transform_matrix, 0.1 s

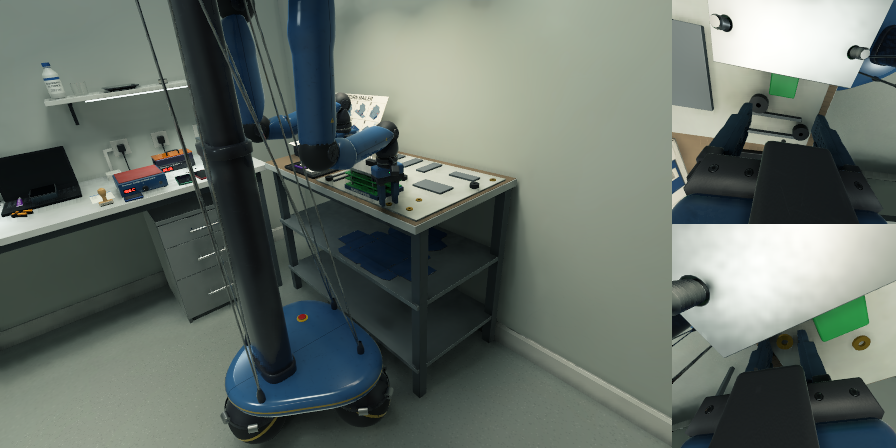R 337 -135 803, 0 0 -100, 96 -28 0, 36. L 385 157 865, 0 0 -100, -100 0 0, 80. Base. Camera -430 -992 1296, 49 75 -44, 81 -58 -10
right matrix: 0.284 0.959 0.003 0.337 0.959 -0.284 0.000 -0.135 0.001 0.003 -1.000 0.803; gripper: 0.036
left matrix: -0.001 -1.000 -0.003 0.385 -1.000 0.001 0.001 0.157 -0.001 0.003 -1.000 0.865; gripper: 0.080
base: 0.000 0.000 0.000

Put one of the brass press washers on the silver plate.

right matrix: 0.283 0.959 0.006 0.338 0.959 -0.283 0.000 -0.135 0.002 0.006 -1.000 0.801
left matrix: 0.000 -1.000 -0.002 0.385 -1.000 0.000 0.000 0.157 0.000 0.002 -1.000 0.865
